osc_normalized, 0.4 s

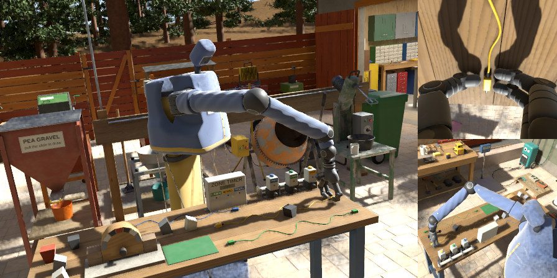R 884 -95 8, 4 5 -100, -76 65 0, 24, tips 0 -24 159, 15 22 160, -15 22 160. Base. Camera 1323 -1892 852, -53 81 -25, 85 52 -9

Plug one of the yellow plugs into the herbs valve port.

[0.002, 0.004, -0.047, 0.000, 0.000, 0.000, 0.69, 0.000, 0.000, 0.000, 0.000, 0.000, 0.000, 0.000, 0.000, 0.000, 0.000, 0.000, 0.000]
